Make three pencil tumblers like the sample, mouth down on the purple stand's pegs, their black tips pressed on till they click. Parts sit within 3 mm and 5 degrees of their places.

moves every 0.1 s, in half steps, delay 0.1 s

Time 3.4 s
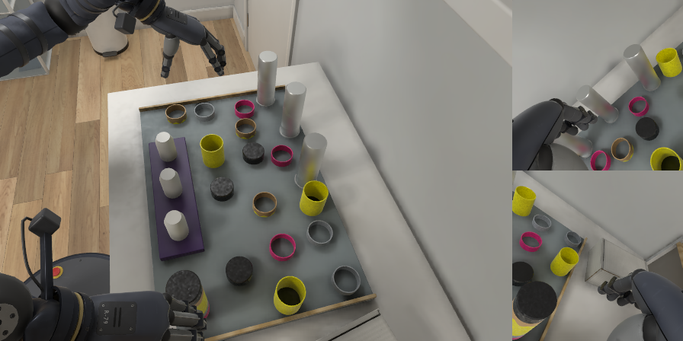C555 R466630273500600500599500514096t515488623i521606624m504606625r487607622l472604602e427606193 L467622397500600500401500486096t515512623i521394624m504394625r487393622l472396602e390616438

hold
B501500495
B504500482
R501500498 L501500498 B509500465
L504500495 B512499450
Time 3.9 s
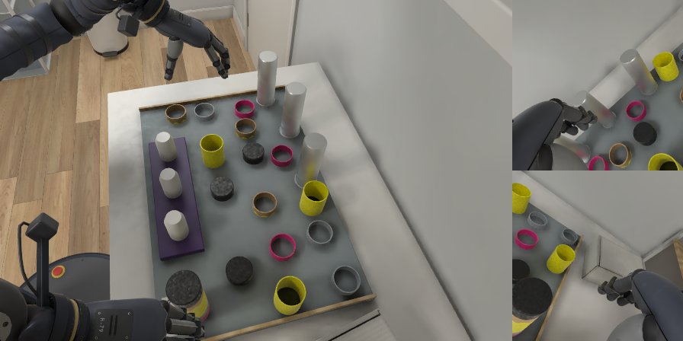C555 R466630269500600500599500510096t515488623i521606624m504606625r487607622l472604602e426606191 L471622393500600500401500489096t515512623i521394624m504394625r487393622l472396602e393616437

R504502495 L506502494 B514499440
B515499436
R497500497 B516499437
B514499443
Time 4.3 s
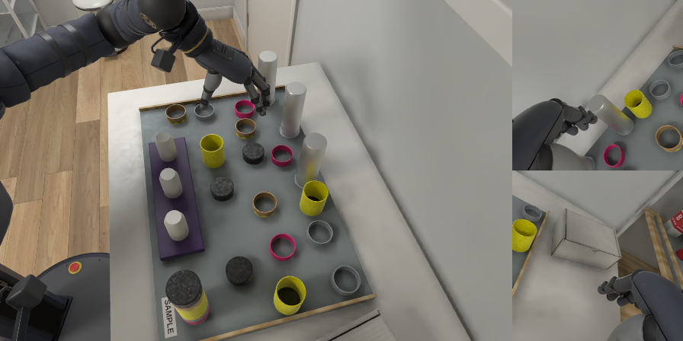C555 R464630247500600500600500492096t515488623i521606624m504606625r487607622l472604602e410606179 L492622368500600500400500508096t515512623i521394624m504394625r487393622l472396602e422616426

R500500502 B511499453
B508500467
L496498504 B504500484
R500498504 L496498506
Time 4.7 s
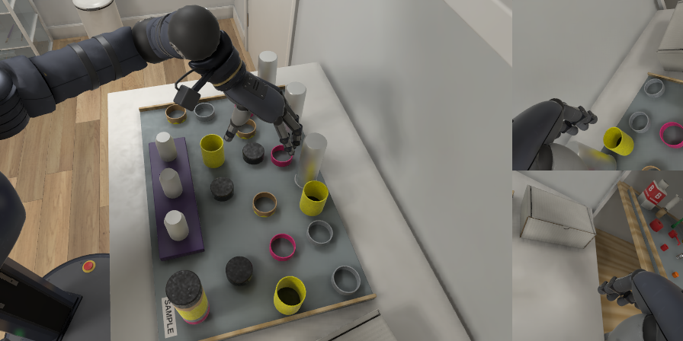C555 R460631232500600500598500479096t515488623i521606624m504606625r487607622l472604602e396606171 L503622348500600500402500521096t515512623i521394624m504394625r487393622l472396602e444616414

hold
hold
hold
L502500498
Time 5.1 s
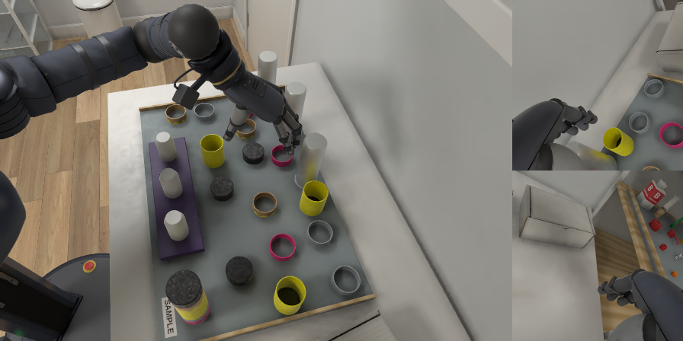C555 R460630233500600500598500479096t515488623i521606624m504606625r487607622l472604602e396606171 L502622349500600500402500521096t515512623i521394624m504394625r487393622l472396602e444616414

hold
hold
hold
hold
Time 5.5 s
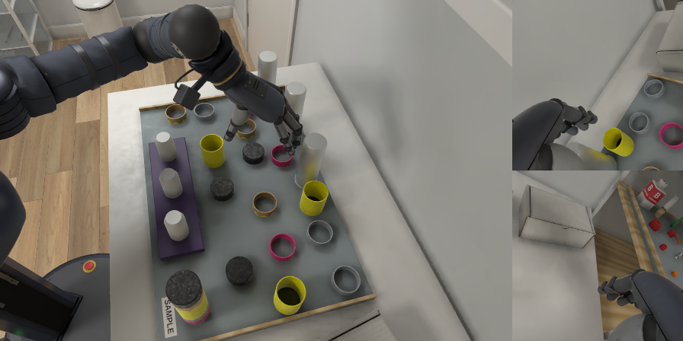C555 R460630233500600500598500479096t515488623i521606624m504606625r487607622l472604602e396606171 L503622349500600500402500521096t515512623i521394624m504394625r487393622l472396602e444616414

hold
E512500
E539499
E571497
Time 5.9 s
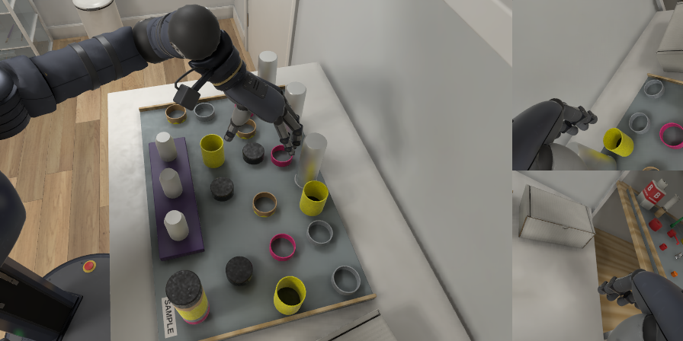C555 R460630233500600500598500479096t515488623i521606624m504606625r487607622l472604602e396606171 L503622349500600500402500521096t515512623i521394624m504394625r487393622l472396602e444616414

E594497
E596497
E577497
hold
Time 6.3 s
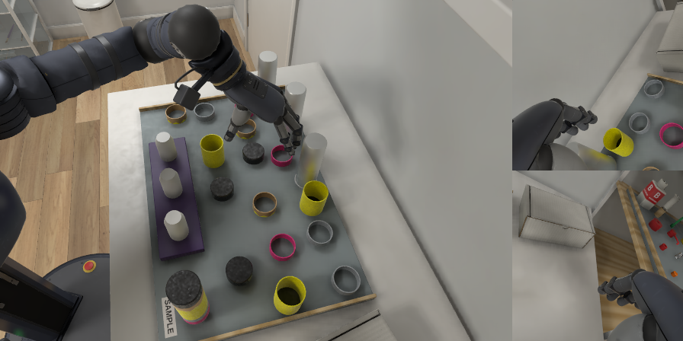C555 R460630233500600500598500479096t515488623i521606624m504606625r487607622l472604602e396606171 L503622349500600500402500521096t515512623i521394624m504394625r487393622l472396602e444616414

hold
hold
hold
hold
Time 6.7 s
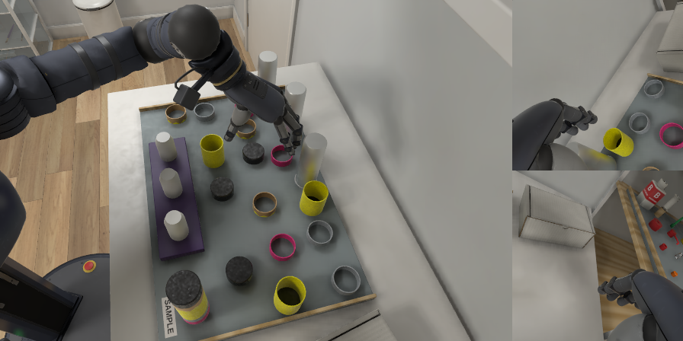C555 R460630233500600500598500479096t515488623i521606624m504606625r487607622l472604602e396606171 L503622349500600500402500521096t515512623i521394624m504394625r487393622l472396602e444616414

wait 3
Li501500500r500505501
Lm501500500r500528499l501515506
Li502500500m502500500r501559478l505546502
Lr502557452l507562477
Lr503531449l505545454
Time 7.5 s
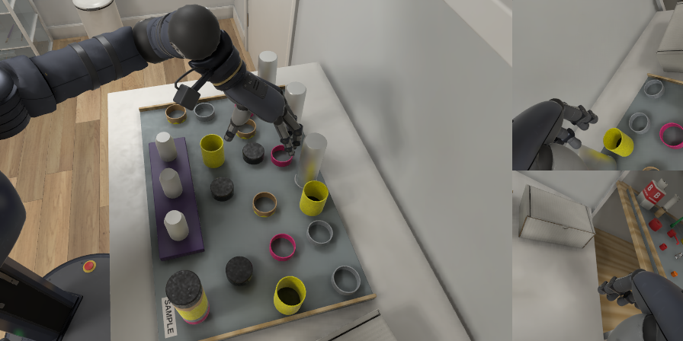C555 R460630233500600500598500479096t515488623i521606624m504606625r487607622l472604602e396606171 L503622349500600500402500521096t515512623i522395624m505394625r487429618l474417609e444616414

Ll502516461
Ll500500480
hold
L502498501t500494501i500510501m500507500r500500499l501500497
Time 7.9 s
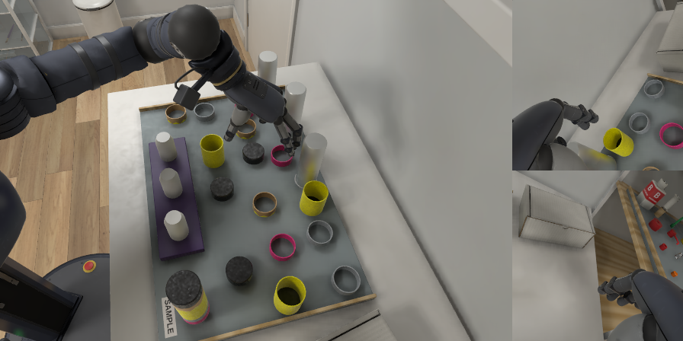C555 R460630233500600500598500479096t515488623i521606624m504606625r487607622l472604602e396606171 L503622349500600500402500521096t515512623i523394624m506394625r490460567l478461563e444616414

L506492506t500488501i500515501m500512500l501500498
L518494516494504501500t500488501i501513500m500512500
L539510532489512503500t500489500i501504500m500511500
L559528549485516505500t500495500i500503500m500505500
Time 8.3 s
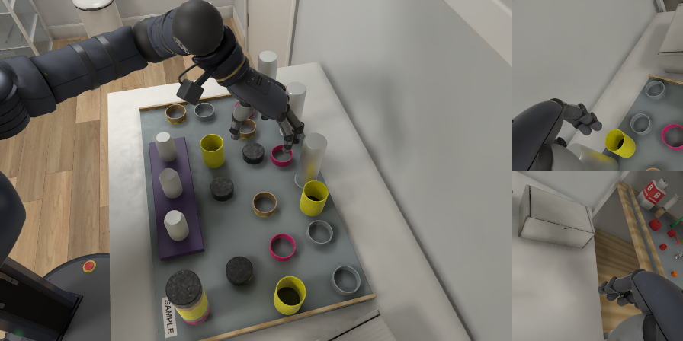C555 R460630233500600500598500479096t515488623i521606624m504606625r487607622l472604602e396606171 L505621350499600498402500522079t515501624i523409625m506405625r490460566l479461560e444616414

L570538558480520506500m500501500
L575544558477524507500t500490500i499507500m500504500r500500498l500500499
L573546557477524507500t500496500i500501500m500502500r500500499l500499500
L569548555479522508500t500501500i500499500r500500501l500500501
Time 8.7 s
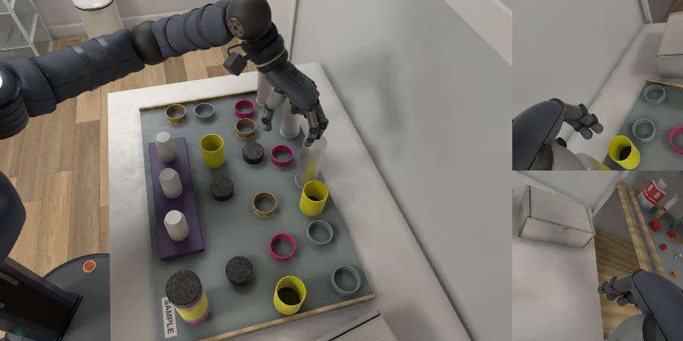C555 R460630233500600500598500479096t515488623i521606624m504606625r487607622l472604602e396606171 L519628362493599485407499537067t515494624i523413625m506411625r490460566l479461559e442620416

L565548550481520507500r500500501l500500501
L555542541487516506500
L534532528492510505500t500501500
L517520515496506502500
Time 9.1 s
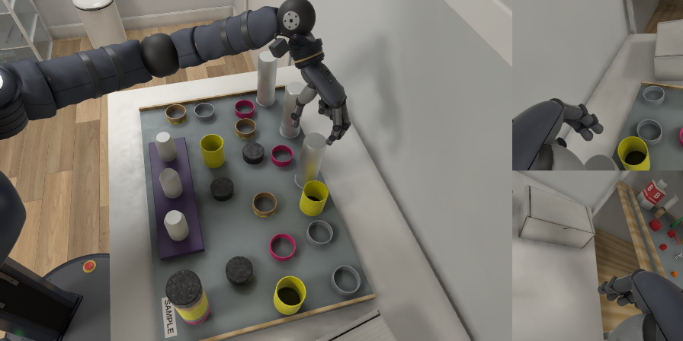C555 R460630233500600500598500479096t515488623i521606624m504606625r487607622l472604602e396606171 L533639372483595472414500551067t515494624i523412625m506412625r490460566l478461560e448622408

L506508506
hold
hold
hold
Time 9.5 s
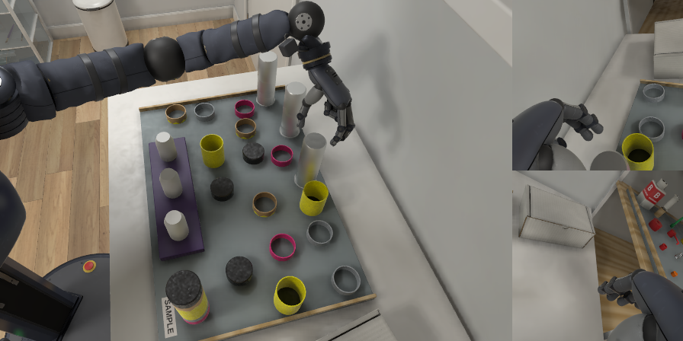C555 R460630233500600500598500479096t515488623i521606624m504606625r487607622l472604602e396606171 L535641374481594471415500553067t515495624i523412625m506412625r490460566l478461560e451622405

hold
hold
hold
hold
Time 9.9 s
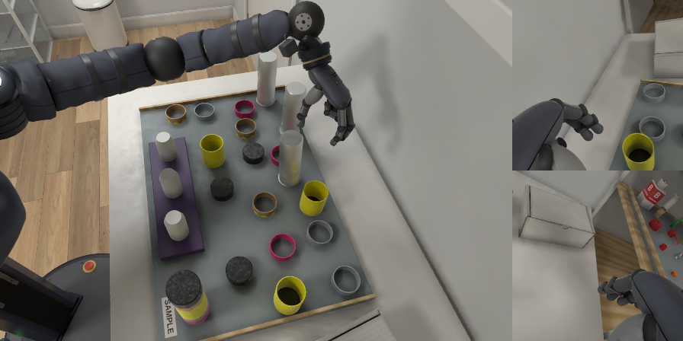C555 R460630233500600500598500479096t515488623i521606624m504606625r487607622l472604602e396606171 L535641374481594471415500553067t515495624i523412625m506412625r490460566l478461560e450622405

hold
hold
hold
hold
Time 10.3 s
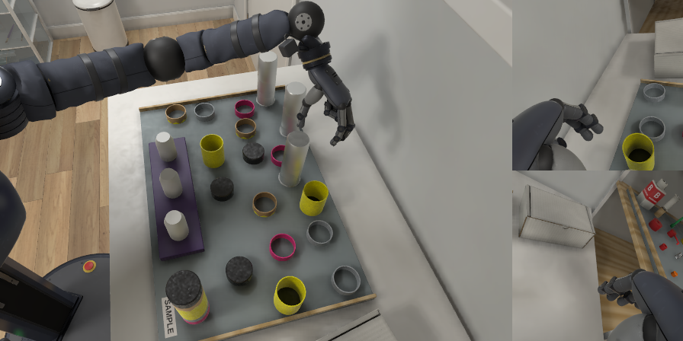C555 R460630233500600500598500479096t515488623i521606624m504606625r487607622l472604602e396606171 L535641374481594471415500553067t515495624i523412625m506412625r490460566l478461560e450622405

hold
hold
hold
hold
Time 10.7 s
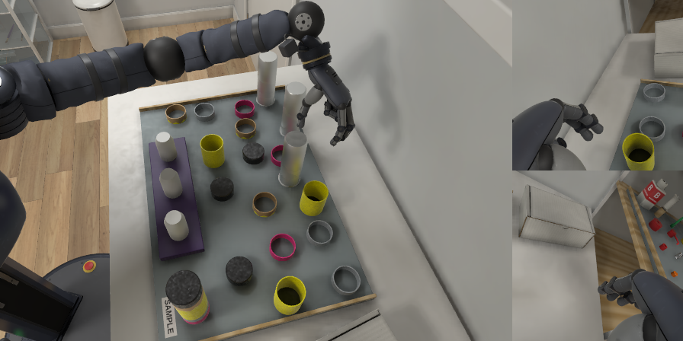C555 R460630233500600500598500479096t515488623i521606624m504606625r487607622l472604602e396606171 L535641374481594471415500553067t515495624i523412625m506412625r490460566l478461560e450622405

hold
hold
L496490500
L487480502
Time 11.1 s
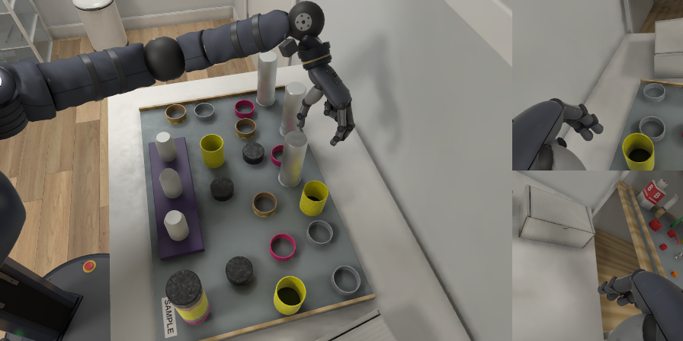C555 R460630233500600500598500479096t515488623i521606624m504606625r487607622l472604602e396606171 L535641374481594471415500553067t515495624i523412625m506412625r490460566l478461560e450622405

L466486505
L446500507
L452512505
L472516504
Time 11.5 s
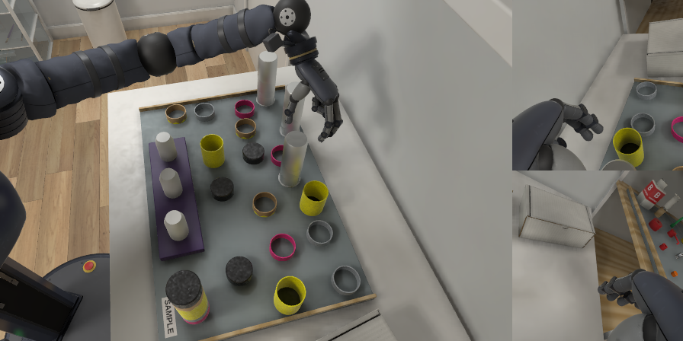C555 R460630233500600500598500479096t515488623i521606624m504606625r487607622l472604602e396606171 L527639375482594471415500553067t515495624i523412625m506412625r490460566l478461560e445623412

L488512500500500500500
hold
L500500500
hold
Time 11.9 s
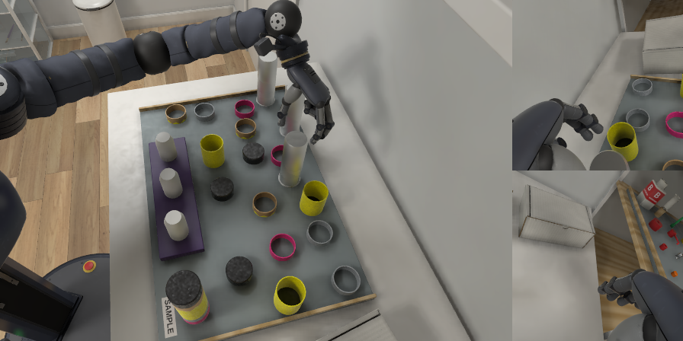C555 R460631233500600500598500479096t515488623i521606624m504606625r487607622l472604602e396606171 L525641375482594471415500553067t515495624i523412625m506412625r490460566l478461560e441625415

hold
hold
L500510500
L500524500
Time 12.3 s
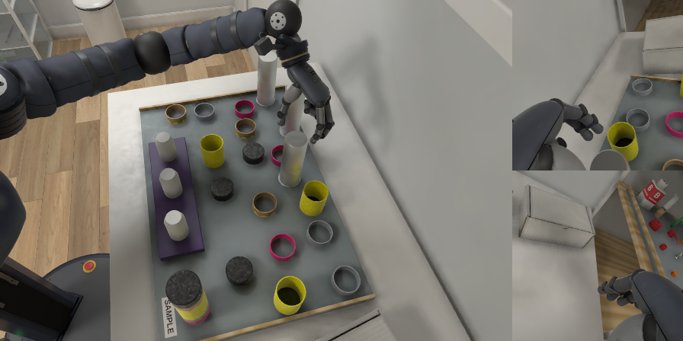C555 R460630233500600500598500479096t515488623i521606624m504606625r487607622l472604602e396606171 L525641375482594471415500553067t515495624i523412625m506412625r490460566l478461560e441625415

L499540502
L499548502t500496500i500504500m500504500e489512507
L500540500t500488500i500512500m500512500e489508507
L498526499t500488500i500512500m500512500
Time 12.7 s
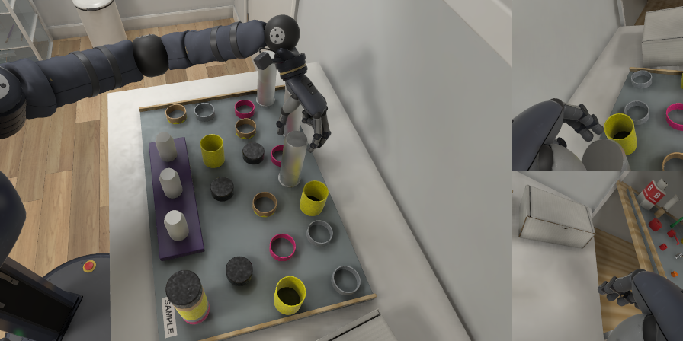C555 R460630233500600500598500479096t515488623i521606624m504606625r487607622l472604602e396606171 L524650375482594471415500553063t515493624i523415625m506415625r490460566l478461560e439627416

L498512499t500498500i500501500m500501500
L500504500t500495499i500501499m500501499r500500499l501500498
Lt501489499i500504500m500504499r500500497
Lt501487498i500506499m500506498l501500497
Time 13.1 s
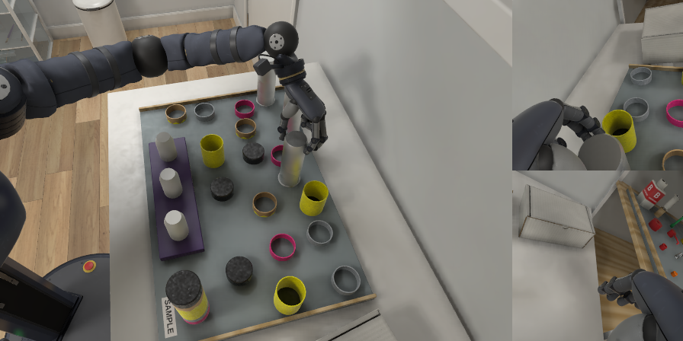C555 R460630233500600500598500479096t515488623i521606624m504606625r487607622l472604602e396606171 L524653375482594471415500553049t515485624i524421625m506421625r490460566l479461559e439628416

Lm500506499r500500497
Lt500486498i499509499m500508499r500500497l501500497
L498498499r500500497
L497486498r500500497l500499498
L492470495500502500500t501486498i499508499r500499497l500500498
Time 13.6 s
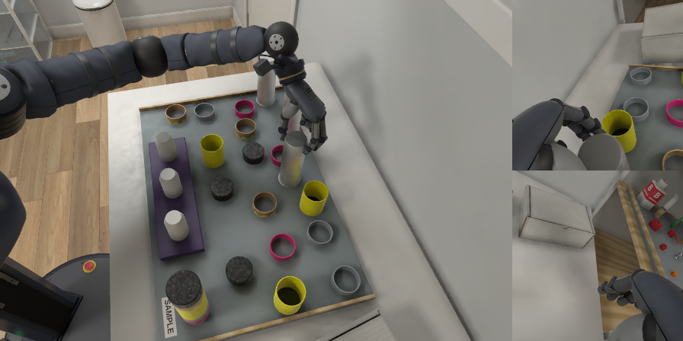C555 R460630233500600500598500479096t515488623i521606624m504606625r487607622l472604602e396606171 L524653375482594471415500553047t515484624i524422625m506422625r490460561l479461555e439628416

L471452482500506500500
L450442467500512500500i499507499r500499498l500499498
L431440455500516500500
L421446449498518499500
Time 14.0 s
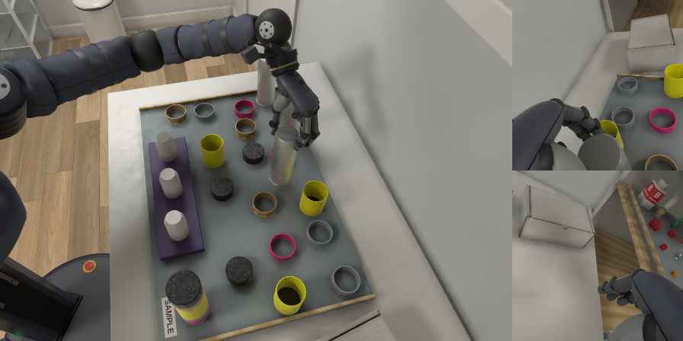C555 R460630233500600500598500479096t515488623i521606624m504606625r487607622l472604602e396606171 L516642370480594473419500558047t515484624i524422625m506422625r490459558l479460553e437626418

L417452448499520502500r500499499l500499499
L414456444499520502500
L413460443499522502500
L413464443499522502500r499499499
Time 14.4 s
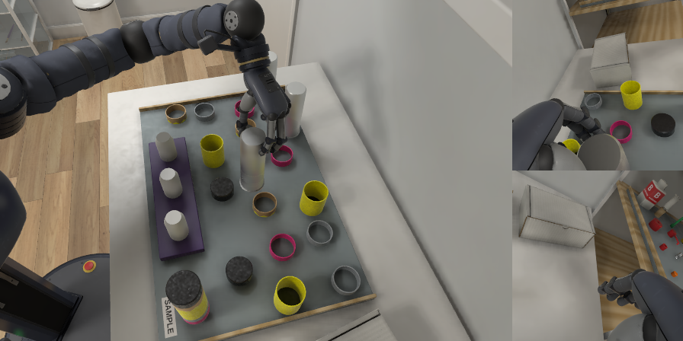C555 R460630233500600500598500479096t515488623i521606624m504606625r487607622l472604602e396606171 L498632358477594476428500570047t515484624i524422625m506422625r490458557l478459551e432623423

L414468442499522502500
L411470442499522502500e498488503
L411474442499522502500
L411478442498520499500
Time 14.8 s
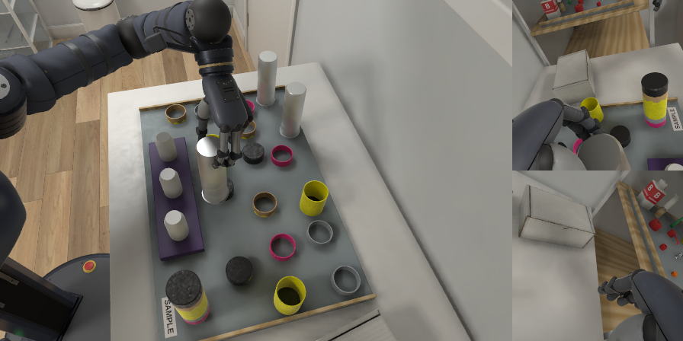C555 R460630233500600500598500479096t515488623i521606624m504606625r487607622l472604602e396606171 L478625346473594481441500581047t515484624i524422625m506422625r489458556l478459551e431621424

L416488443498516499500
L424500448499514502500
L448512466499510502500
L473518483499506502500
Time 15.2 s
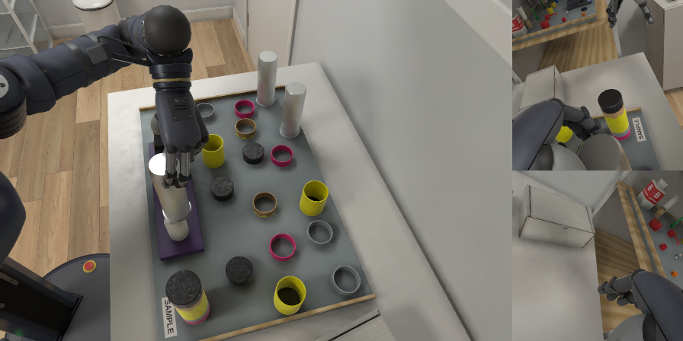C555 R460630233500600500598500479096t515488623i521606624m504606625r487607622l472604602e396606171 L460624334471594484451500587047t515484624i524422625m506422625r489458556l478459551e432621423

L490512494
hold
hold
L500506500502500497500
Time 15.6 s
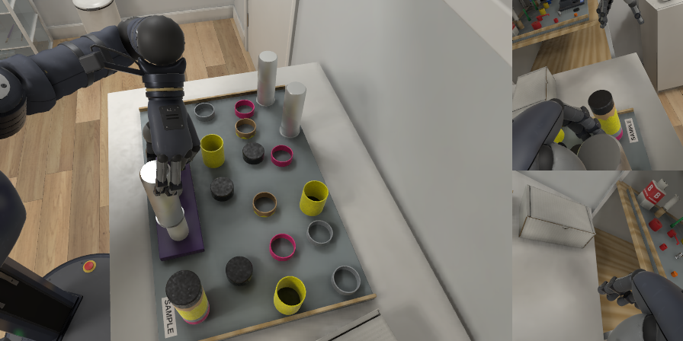C555 R460630233500600500598500479096t515488623i521606624m504606625r487607622l472604602e396606171 L458626333470594484453500588047t515484624i524422625m506422625r489458556l478459551e431622424

L498516499504500493500
L500534500503500495500
L500552500t502486498
L500570500
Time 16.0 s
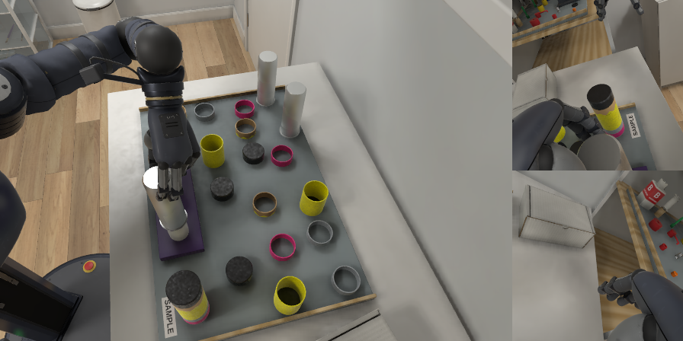C555 R460630233500600500598500479096t515488623i521606624m504606625r487607622l472604602e396606171 L458632333473595486453500588047t515484624i524422625m506422625r489458556l478459551e430622425

L500578500
L497562501
L499538502
L500516500
